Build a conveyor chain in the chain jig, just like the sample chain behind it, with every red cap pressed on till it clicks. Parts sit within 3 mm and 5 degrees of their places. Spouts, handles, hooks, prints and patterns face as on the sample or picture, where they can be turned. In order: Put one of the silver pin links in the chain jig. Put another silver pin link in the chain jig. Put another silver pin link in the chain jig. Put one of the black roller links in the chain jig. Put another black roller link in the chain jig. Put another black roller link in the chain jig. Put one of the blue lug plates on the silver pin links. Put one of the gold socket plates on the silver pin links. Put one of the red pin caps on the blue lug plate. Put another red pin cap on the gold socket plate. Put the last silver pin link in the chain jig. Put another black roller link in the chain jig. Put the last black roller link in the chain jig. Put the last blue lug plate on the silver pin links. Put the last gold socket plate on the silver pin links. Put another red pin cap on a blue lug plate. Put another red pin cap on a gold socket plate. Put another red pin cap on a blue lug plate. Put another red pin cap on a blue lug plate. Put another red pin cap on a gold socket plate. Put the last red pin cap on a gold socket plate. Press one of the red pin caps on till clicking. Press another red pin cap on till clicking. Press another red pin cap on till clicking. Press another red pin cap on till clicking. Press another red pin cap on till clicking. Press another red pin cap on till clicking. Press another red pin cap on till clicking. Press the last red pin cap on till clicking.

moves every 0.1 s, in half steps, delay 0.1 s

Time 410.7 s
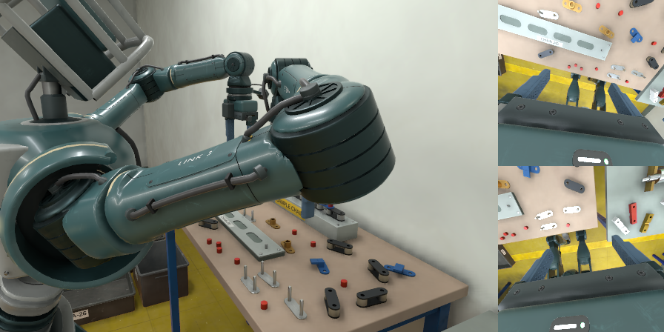C514 R517554397500600499547500412110e518512324 L495547485501600500548499412110e427505514

hold
B501501500
B502505501
B505510503
B508516504
B510520505
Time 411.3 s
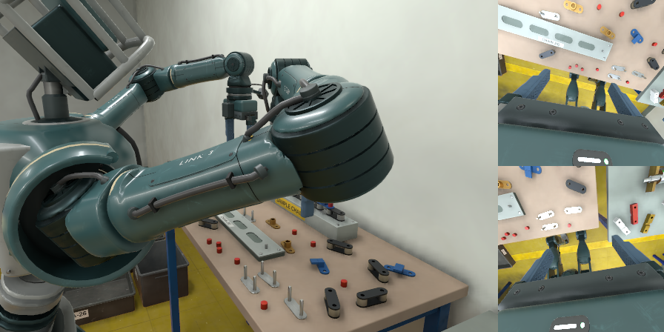C514 R517554401500600500547500412110e518512329 L494547488501600500548500412110e426505518

B512525505
B514528506
B516532507
B517534509
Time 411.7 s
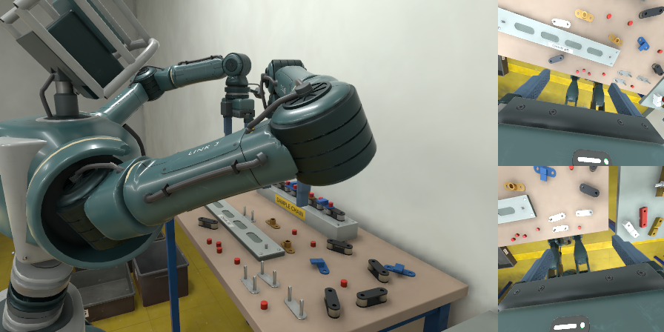C514 R516554414500600500549500413110e519512344 L492547502501600500550500413110e423505531

B518536509
B519538509
B519539509
B519538509
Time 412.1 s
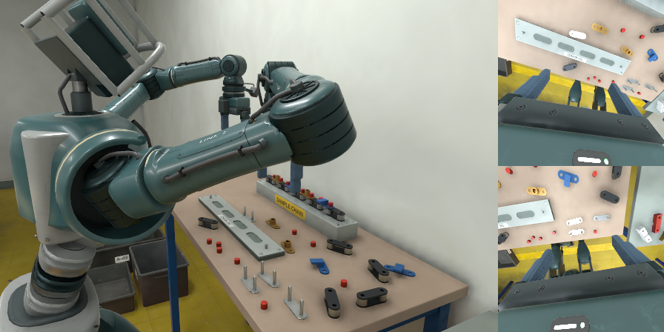C514 R515554435500600500551500414110e520512364 L489547521501600500552500415110e419505549

B518537509
B517536508
B516534508
B515530507
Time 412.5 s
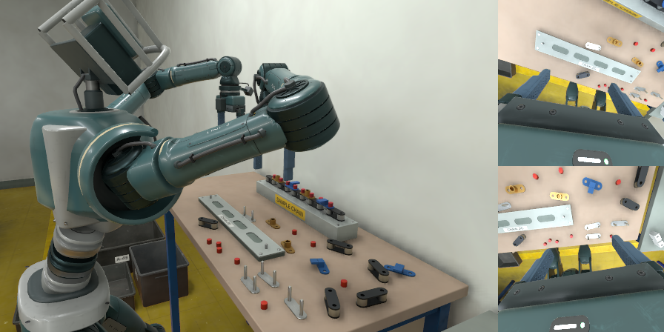C514 R514554452500600499553500415110e520512379 L485547538501600500554500416110e415505562

B514527507
B512523505
B510519504
B507514503
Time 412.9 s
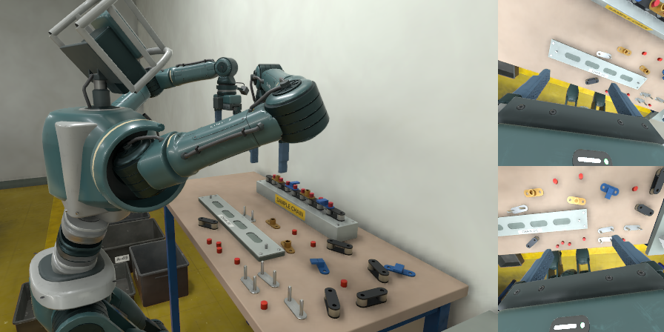C514 R512554469500600499555500416110e519512397 L482547554501600500556499417110e411505578

B504509503
hold
hold
hold
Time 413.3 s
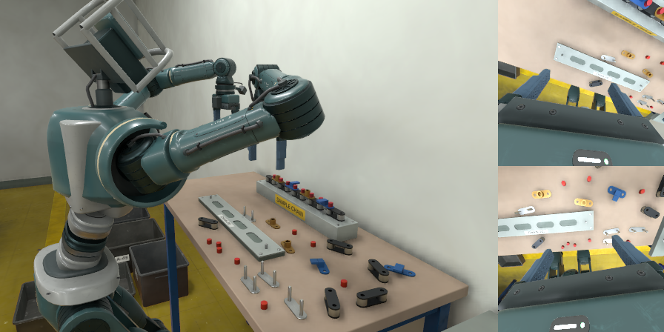C514 R511554473500600499555500417110e519512400 L481547558501600500556499417110e410505580

hold
hold
R504510480500502500462 L483500517
R508522457500504500500 L465500537
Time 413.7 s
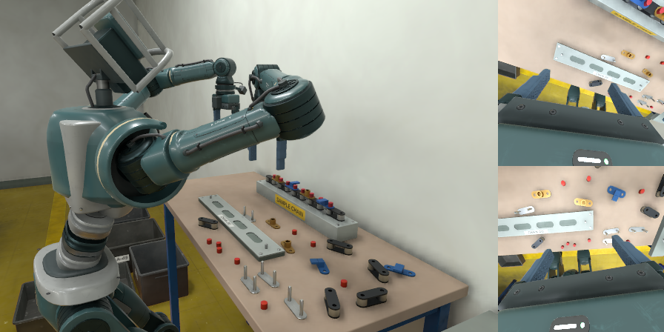C514 R512554473500600499555500417109e519513398 L481547558501600500556500417110e409505581

R513534435500506500500 L445498559
R517542420500506500500 L434498570
R519548412500508500500 L428500578e422520523
R519550412498508500500 L426500578
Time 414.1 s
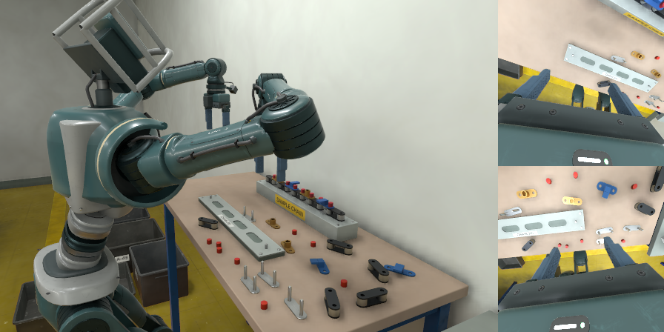C514 R514561461499600500552500415078e517519387 L470547569501600500556499417110e399508585

R519550414498508500500 L426500578
R519550414500508498500 L428502578
R517552414500508498500 L434504572
R517552414498508500500 L441504563
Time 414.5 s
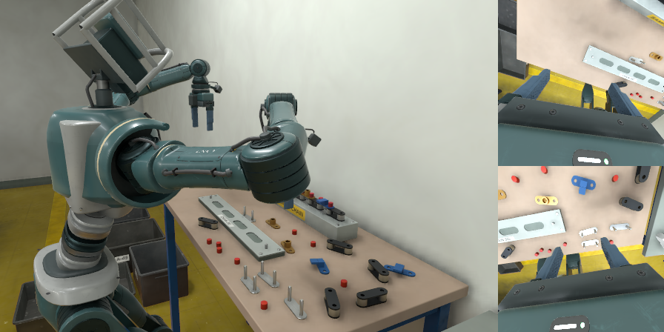C514 R518573440500600500546500411072e505534366 L453547587501600500556499417110e380516589

R517554416498508500500 L456506548
R517558418498508500500 L472510530e474506498
R517562420500508500500 L487508515e488502499
R516564424500508500500e435540461 L496502504e496500500
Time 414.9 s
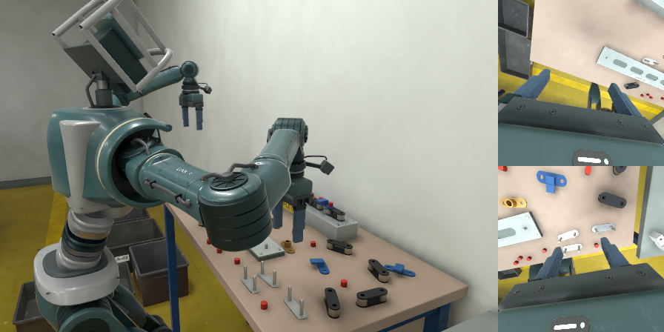C514 R521585423499600500541500409072e490544354 L445549596500600500556499417110e374518589

R515564437500508498500
R512562451498506498500
R507552467498504500500 L500500500
R503538484
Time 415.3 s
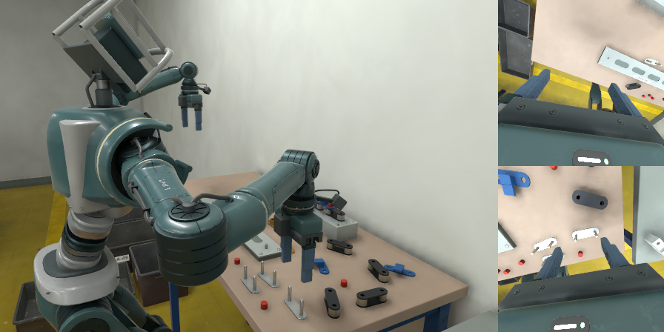C514 R524598410499600500537500407072e481548350 L444549596500600500556500417110e374518589

R502524496500502500500
R500512500
hold
R500502500
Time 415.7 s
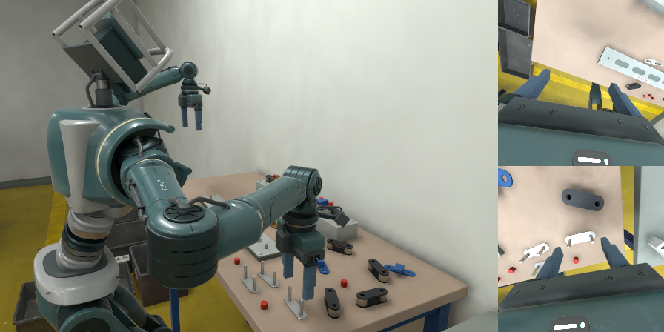C514 R524603409499600500536500407072e480548349 L444549596500600500556500417110e374518589

hold
hold
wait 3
R496514502
R494530502502500500500
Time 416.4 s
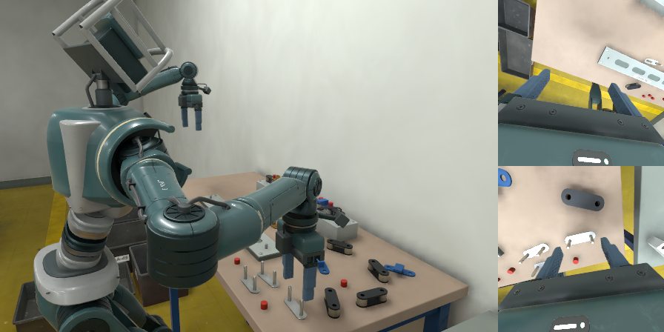C514 R524603409499600500536500407072e480548349 L444549596500600500556500417110e374518589

R496540502
R500538500
R500530500e502504502
R500520500
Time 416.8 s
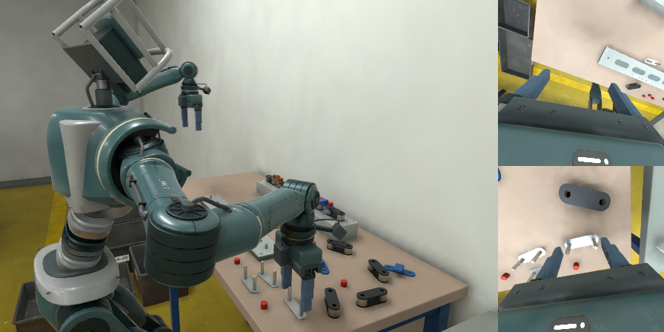C514 R524611409499600500536501407072e480548349 L444549596500600500556500417110e374518589

hold
R500502500
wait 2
R500500500500500500460
R500500500500500500460
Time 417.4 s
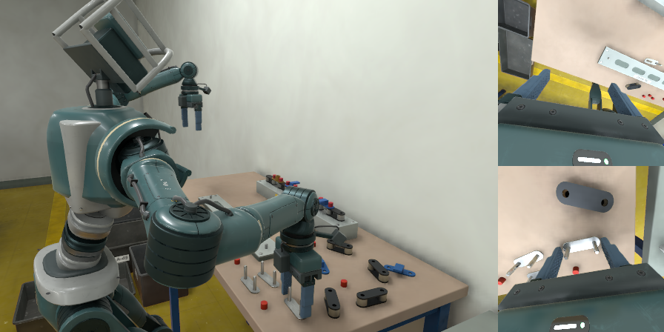C514 R524613410499600500535501407072e480548349 L444549596500600500556500417110e374518589

R500500500500500500460
R500500500500500500460
R500500500500500500490
R500500500500500500490
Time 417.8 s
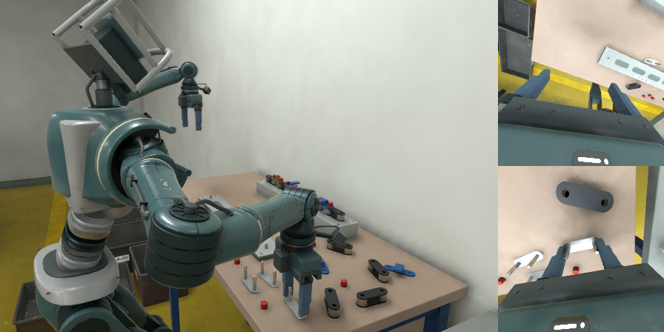C514 R524613410499600500536501407056e480548349 L444549596500600500556500417110e374518589

R500488500500500500490
R500464502
R494448523
R485448557500498500500
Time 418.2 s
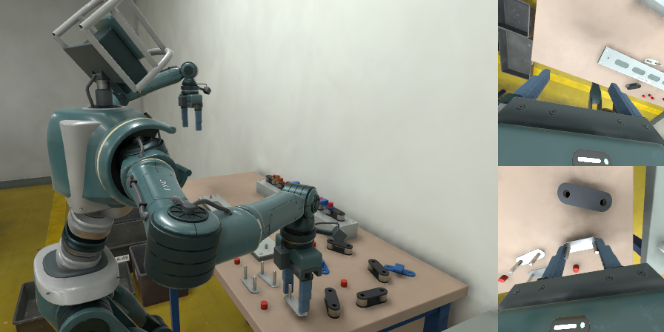C514 R524608410499600501535501406056e481548350 L444549596500600500556500417110e374518589

R479460586
R474476601500496500500
R471488605
R471494607502496502500
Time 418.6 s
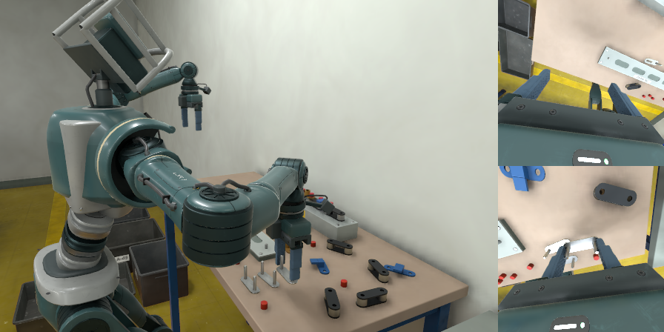C514 R519601428500600500537500407056e498541359 L444549596500600500556500417110e374518589

R471498607e587456583
R473500607502498500500e582452595
R473500605502498500500e573456606
R471500607502496500500e566472611
